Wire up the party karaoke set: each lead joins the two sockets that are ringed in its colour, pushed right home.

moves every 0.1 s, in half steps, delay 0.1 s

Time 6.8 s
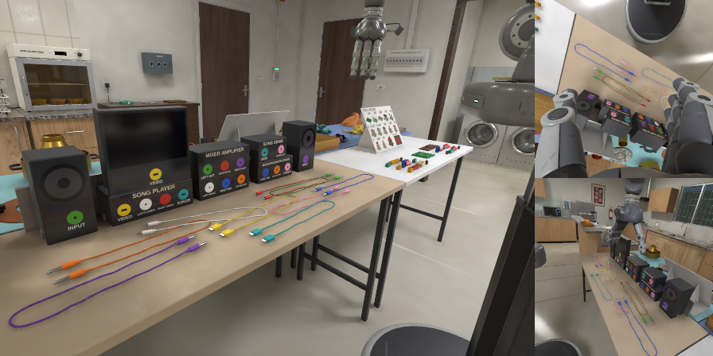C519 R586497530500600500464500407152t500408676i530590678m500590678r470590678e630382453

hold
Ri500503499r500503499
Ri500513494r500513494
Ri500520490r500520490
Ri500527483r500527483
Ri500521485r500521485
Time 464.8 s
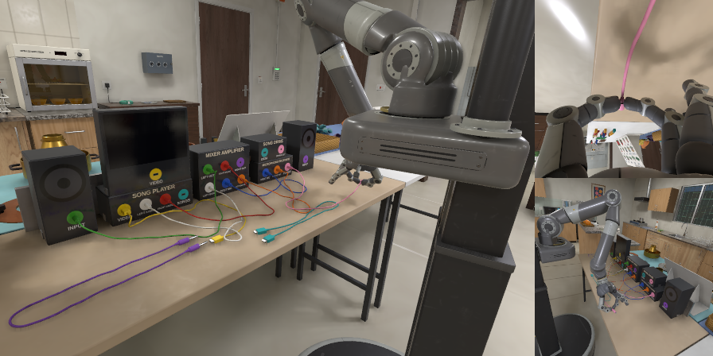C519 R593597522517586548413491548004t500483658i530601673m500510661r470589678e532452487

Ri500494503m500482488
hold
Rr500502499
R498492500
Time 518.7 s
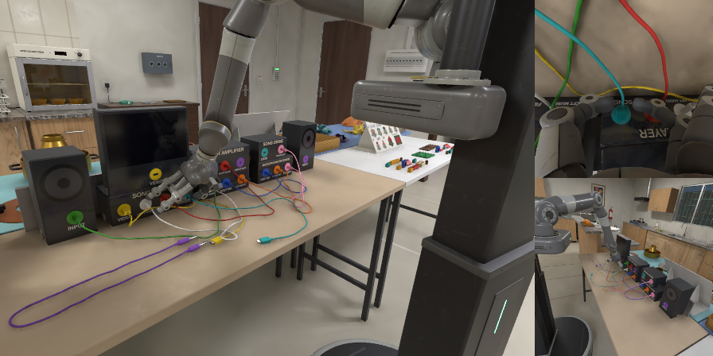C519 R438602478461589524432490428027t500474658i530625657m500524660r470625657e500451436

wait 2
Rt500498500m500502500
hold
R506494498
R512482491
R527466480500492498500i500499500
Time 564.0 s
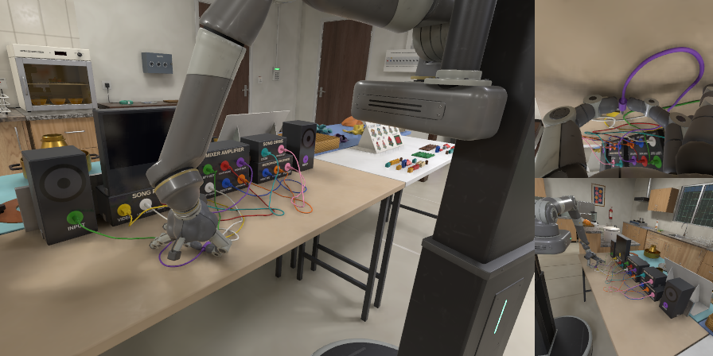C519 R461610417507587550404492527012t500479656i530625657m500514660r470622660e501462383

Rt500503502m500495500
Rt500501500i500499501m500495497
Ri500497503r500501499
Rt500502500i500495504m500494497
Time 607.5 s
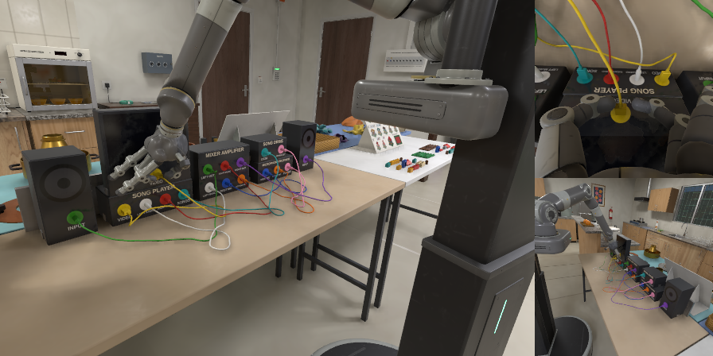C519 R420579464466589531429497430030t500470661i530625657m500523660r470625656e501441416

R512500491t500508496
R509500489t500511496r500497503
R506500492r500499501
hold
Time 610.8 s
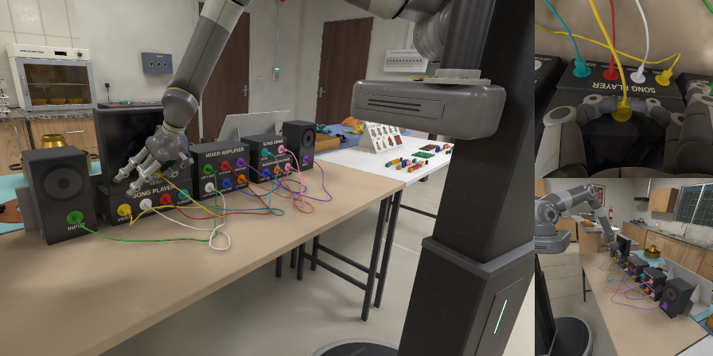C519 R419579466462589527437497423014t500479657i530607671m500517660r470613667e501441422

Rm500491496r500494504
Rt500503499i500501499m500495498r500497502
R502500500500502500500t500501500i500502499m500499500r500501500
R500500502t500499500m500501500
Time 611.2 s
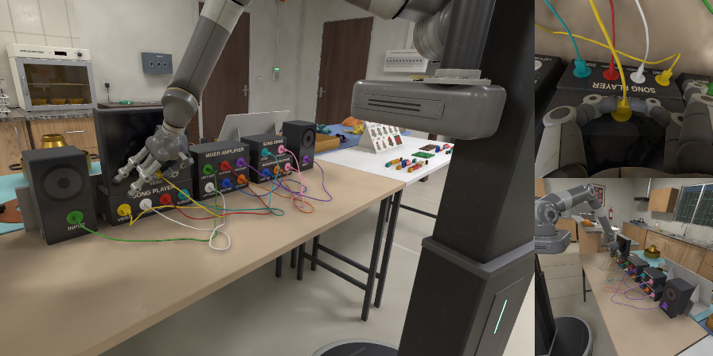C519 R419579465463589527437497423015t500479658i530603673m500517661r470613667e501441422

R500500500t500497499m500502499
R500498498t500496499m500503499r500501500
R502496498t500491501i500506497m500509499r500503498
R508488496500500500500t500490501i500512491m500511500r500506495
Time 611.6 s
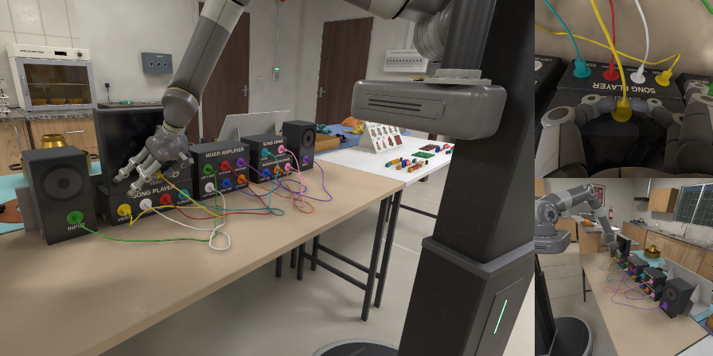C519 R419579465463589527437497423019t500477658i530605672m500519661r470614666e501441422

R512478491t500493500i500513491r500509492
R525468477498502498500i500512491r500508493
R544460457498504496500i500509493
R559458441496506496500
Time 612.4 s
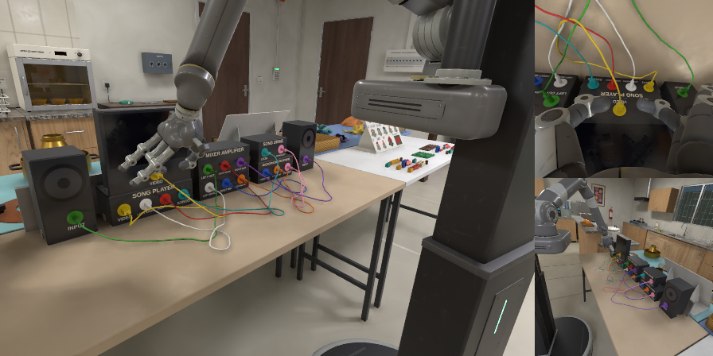C519 R436567448467591524433495426040t500467657i530622660m500530660r470624657e511422410

R570474424494508494500i500502498
R558470437496506494500i500501499
R541466454496504494500
R526468472
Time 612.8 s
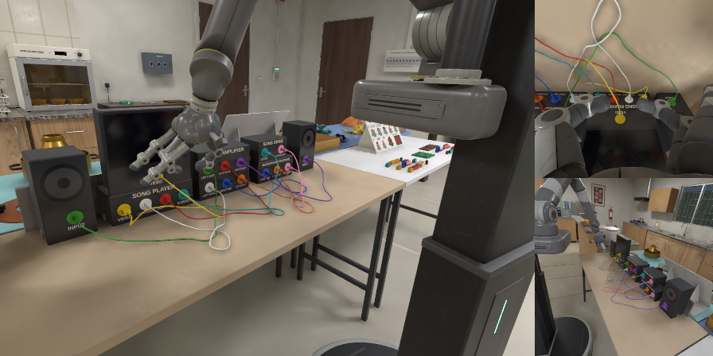C519 R451561433471593522429494430040t500467658i530625657m500530660r470624657e520413399

R511476489500502498500
R502488496
R500496498
hold
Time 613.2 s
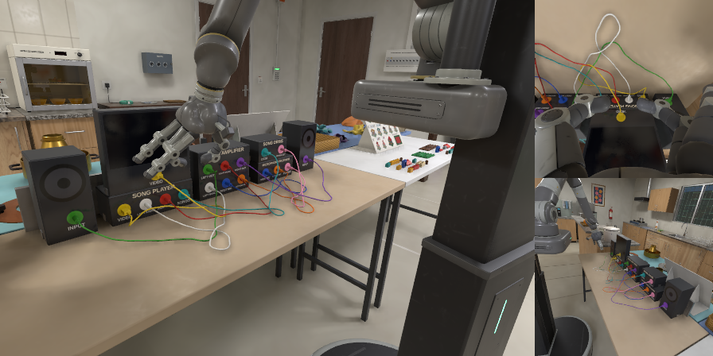C519 R455556429473594522428495431040t500467658i530625657m500531660r470625657e525408397

hold
hold
R491506511t500506501m500495500
R477514523
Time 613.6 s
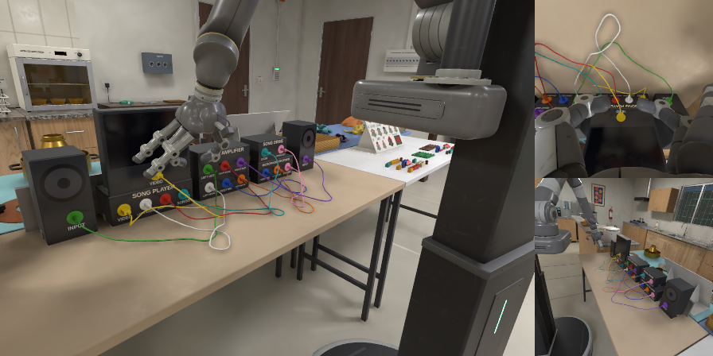C519 R455556429473594522428495431040t500467658i530625657m500531660r470625657e525408397

R460526542502500502500t500505500m500495500
R445534559504498504500t500503500m500496500
R436538568506498506500t500500499i500499501m500496499r500499501
R434538570506498508500t500506497i500494505m500488495r500494505
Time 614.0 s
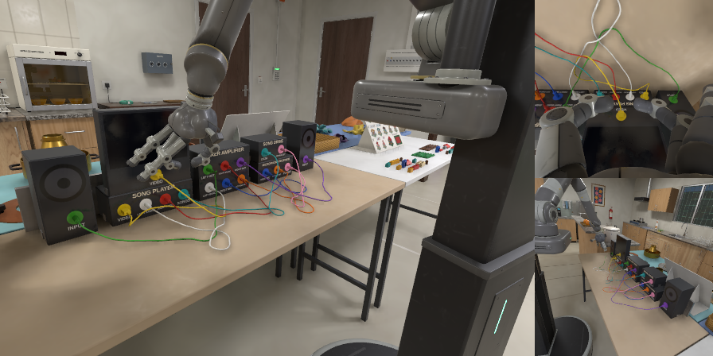C519 R446561438472593523428496431029t500472658i530625657m500525660r470625657e517415403

R434540570508498508500t500500499i500500501m500497499r500500501
R436540568508498508500t500501500i500502498m500503501r500502499
R445534557506498506500t500499501
R458526544504498506500
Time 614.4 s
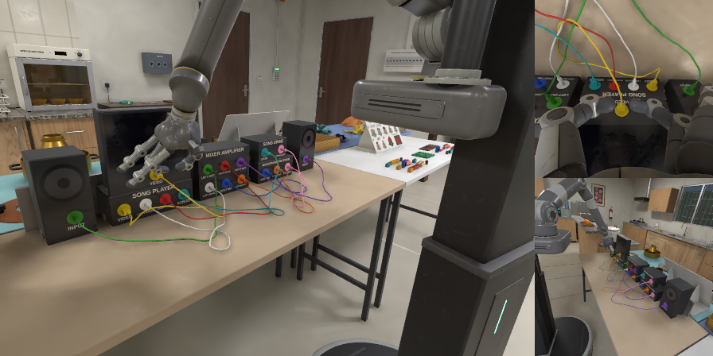C519 R431570453468590528429497430022t500474657i530623658m500520659r470624658e507428409

R476514527502498504500
R487508515r500502498
R488512509
R491520511
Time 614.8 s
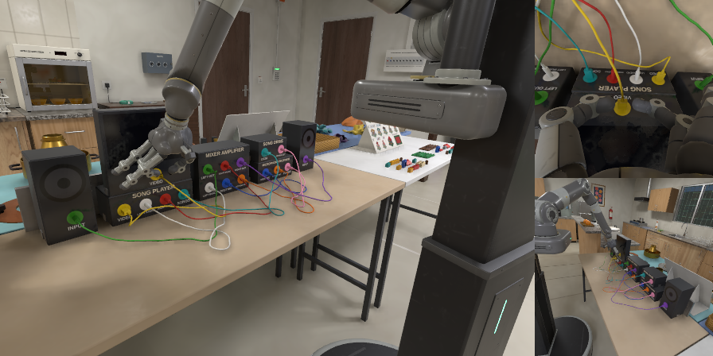C519 R425574460466589529430497429026t500474658i530625657m500523660r470623659e504435414

R491520513
R493520510e492522502
R492512506e494516500
R496508504e496510500
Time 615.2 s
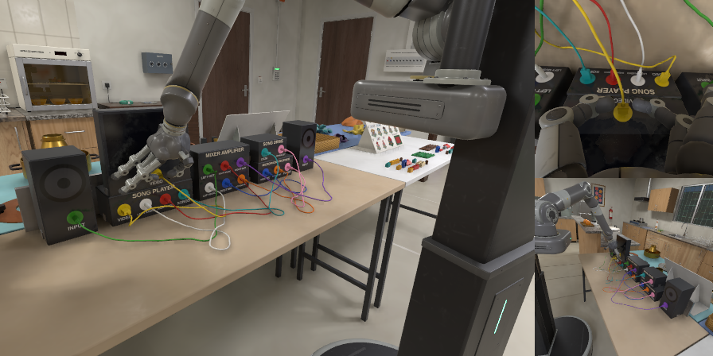C519 R422578463466589530430497429026t500474658i530625657m500523660r470623659e502440415

hold
R500500500
hold
hold
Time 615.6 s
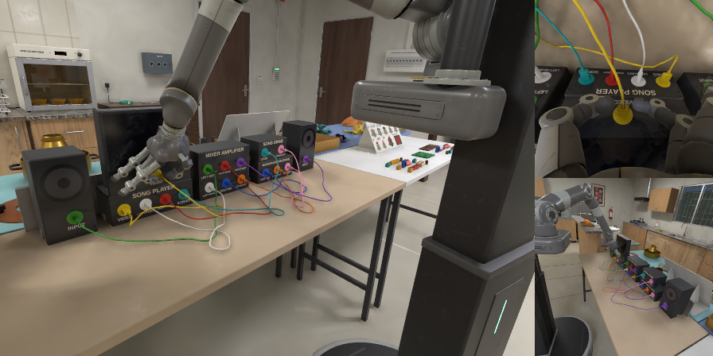C519 R422579463466589530430497429026t500474658i530625657m500523660r470623659e501441415

hold
Rt500504500m500496500r500502498
R498500502t500505500
R496500504t500505500m500495500
R494500506m500495500
R494498506t500503500m500496500
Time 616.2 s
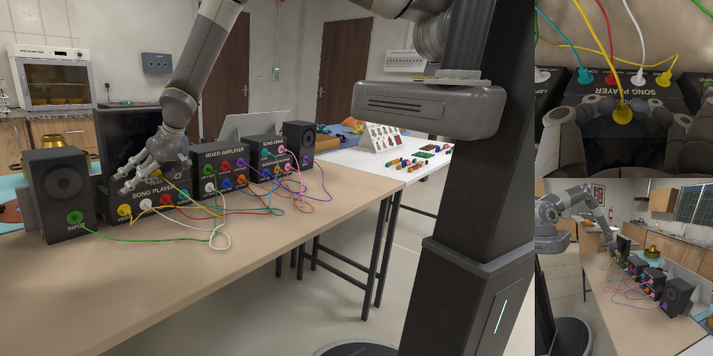C519 R421580463466589530430496429018t500478658i530625657m500520660r470622659e501441416

R496498506t500503500m500497500
R494498508t500500499i500499501m500498499r500502498
R493498510t500506496i500495505m500488493r500499501
R491498511t500512493i500493506m500480487r500495504
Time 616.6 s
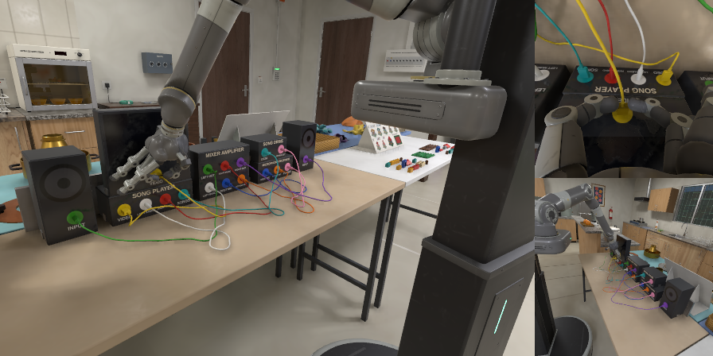C519 R420579464466589529430497429013t500480658i530625657m500516660r470622659e501442417

R489498513t500513493i500493506m500479487r500492507
R485496515t500513493i500492506m500478487r500491507
R483494519t500512495i500492506m500481490r500492506
R483492523t500511495i500492506
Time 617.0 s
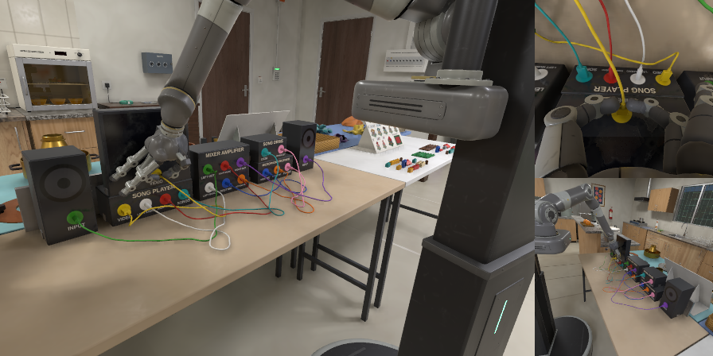C519 R420579464465589529430496428009t500481656i530617664m500514658r470620661e501442418

R481492525i500492505m500483491r500492506
R479492525t500510496i500492505m500484492
Rt500509496i500493504m500485492r500492506
R479494523t500508497i500493504m500486493
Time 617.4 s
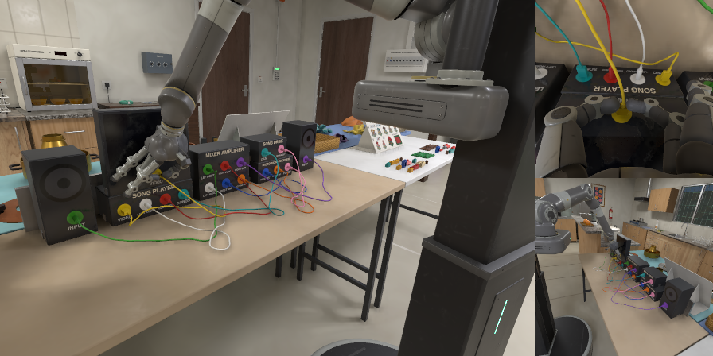C519 R420579464465589529431496428009t500481656i530606671m500514658r470619662e501442418

R479496523
R481498525i500496502m500487494
R482496527t500508497i500497501
R482494527
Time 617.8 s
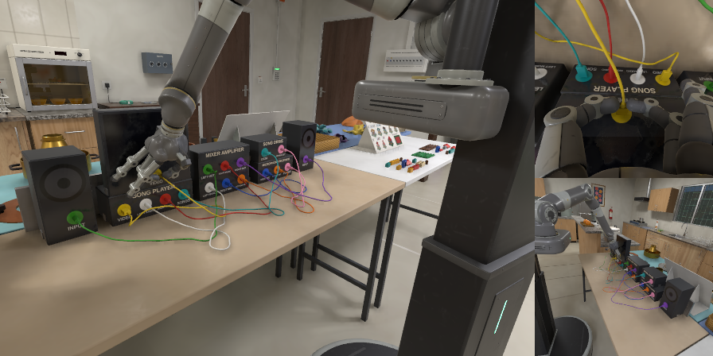C519 R420580464465589529431496428010t500481656i530600674m500514658r470619662e501442418

R481492525i500497501
hold
hold
R481494525i500498501
Rt500507497m500487494
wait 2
R485494521500504500500t500504499m500493497r500496503
R489496515t500501500m500499500r500501500
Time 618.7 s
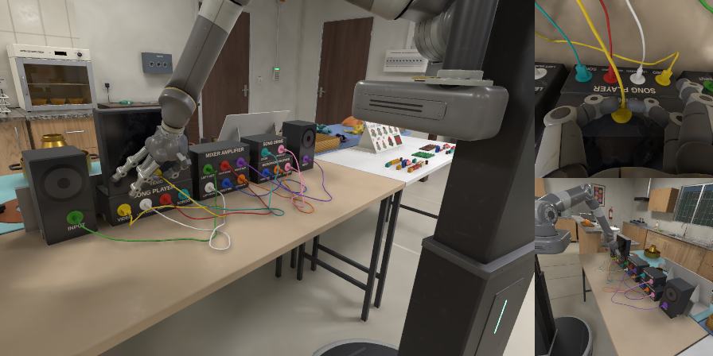C519 R420580464465589529431496428010t500481656i530595676m500514658r470618662e501442418

R491496511500502500500t500499500m500501500
R494498508t500497500m500502500
R498498504t500496500m500503500
R504500500498502500500t500494501i500509496m500506501r500501499
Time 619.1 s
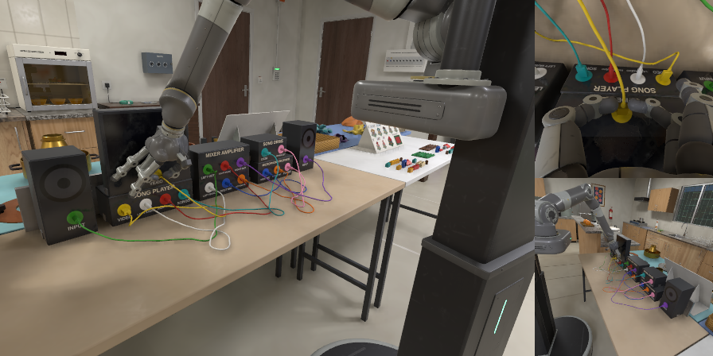C519 R420580464464589529431496428015t500479656i530595676m500517659r470619661e501442417

R506500498t500494502i500517491m500507501r500503497
R508498496t500497501i500517490r500505496
R508498494500500500500i500515490m500502501
R506500496t500501500i500513490
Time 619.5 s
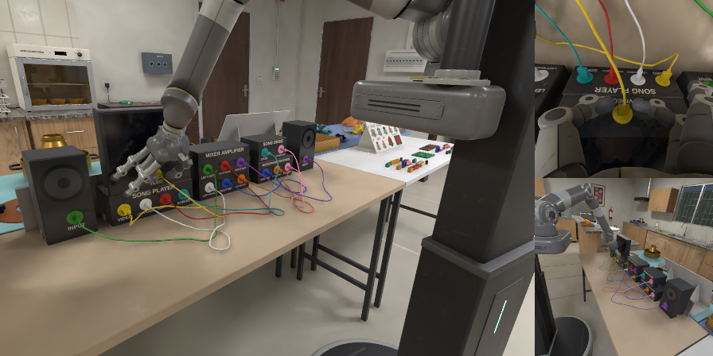C519 R421579464464589529431496428027t500474657i530611668m500524660r470624658e501441417

Ri500511491
hold
Rt500500501
hold
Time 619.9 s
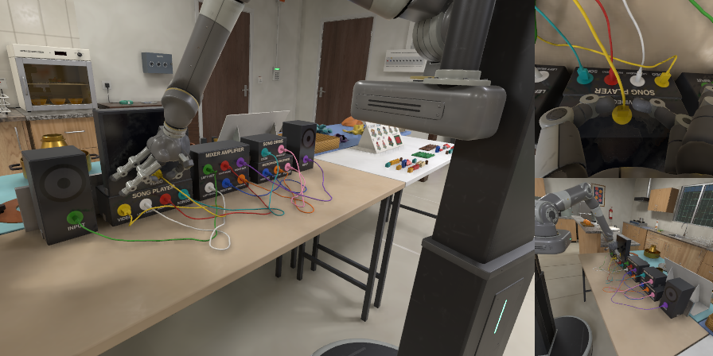C519 R422580463464589529431496428026t500474657i530623658m500523660r470624657e501440416

Ri500501499
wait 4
R502498500
hold
hold
hold
Rt500493500m500507500
hold
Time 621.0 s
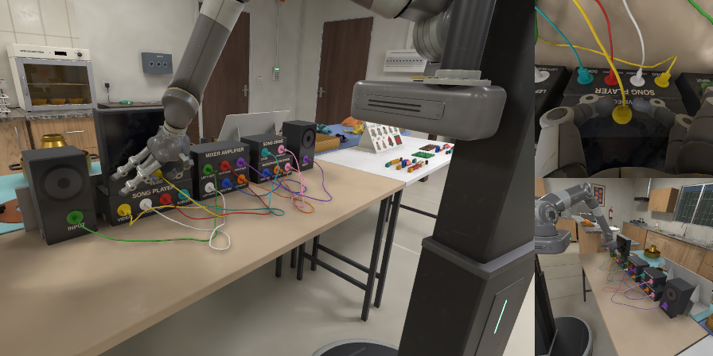C519 R422579463464589529431496428026t500474658i530624657m500523660r470624657e502440416

hold
hold
hold
hold
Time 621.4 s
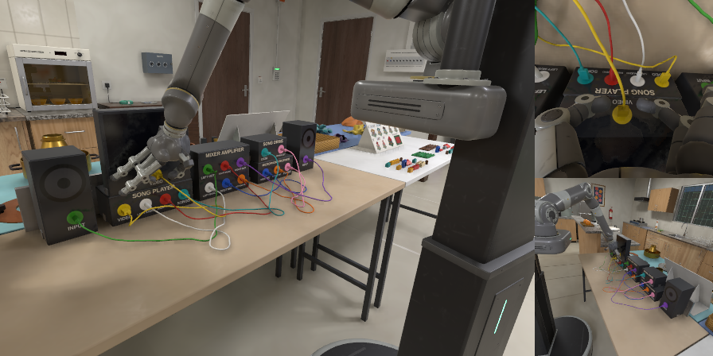C519 R422579463464589529431496428039t500468658i530624657m500530660r470624657e501440416

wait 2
R504494498
R510484493
R523470479498500498500
R540456460498502496500
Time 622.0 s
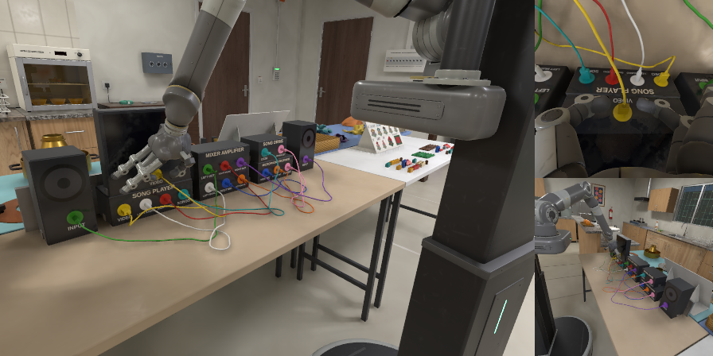C519 R423577462464589529431496428040t500467658i530624657m500530660r470624657e502438416

R553454445496502496500
R562462436494502494500
R566472432494502494500
R566476430494504494500
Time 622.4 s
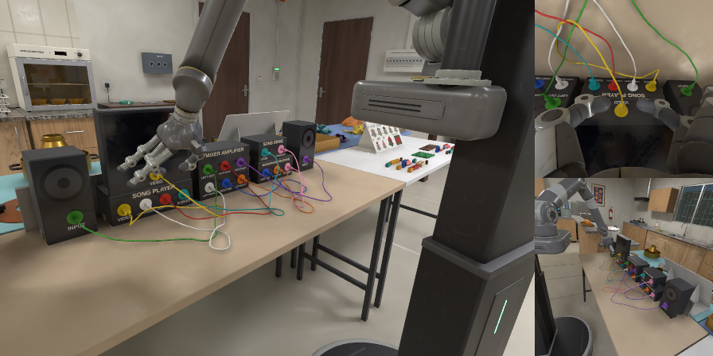C519 R436568449467591526430495429040t500467658i530624657m500530660r470624657e509426409

R566474428494504492500
R566472430496502492500
R557468443496502494500
R540464458496502496500
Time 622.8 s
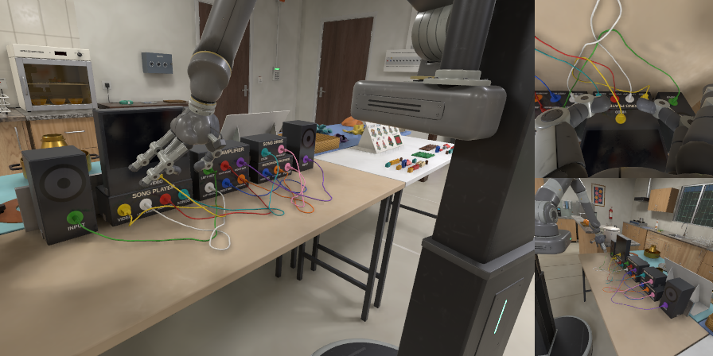C519 R450562434471593523429495430040t500467658i530624657m500530660r470624657e518415400

R523468475
R509478489
R500488498
R500496500500500498500
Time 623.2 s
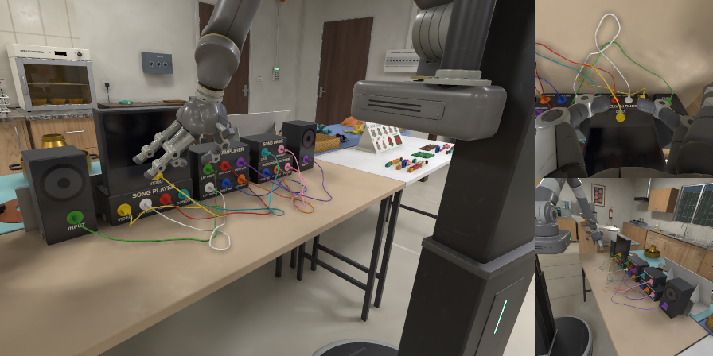C519 R455556429472594521428494431040t500467658i530624657m500530660r470624657e525408397

hold
hold
hold
hold
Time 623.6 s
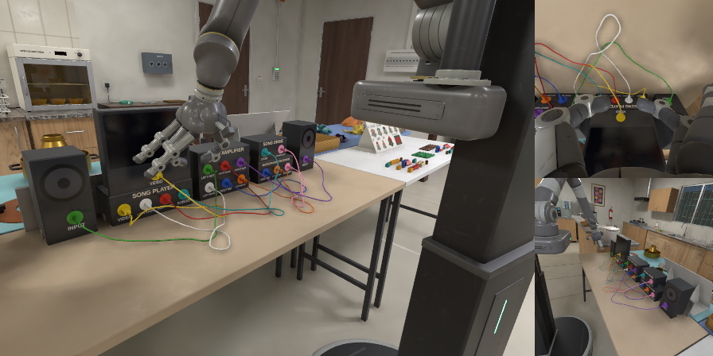C519 R455556429473594521428495431040t500467658i530624657m500530660r470624657e525408397

hold
hold
hold
hold
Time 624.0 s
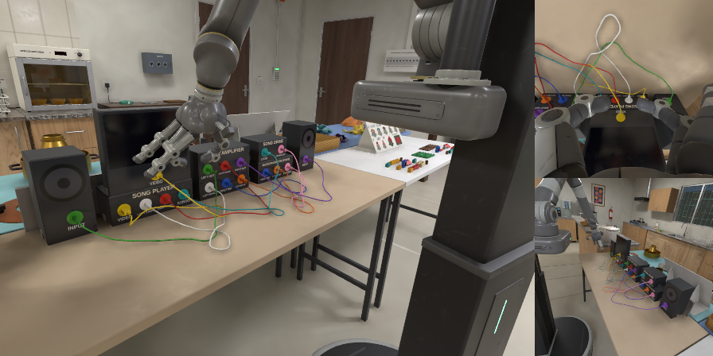C519 R455556429473594521428495431040t500467658i530624657m500530660r470624657e525408397

done
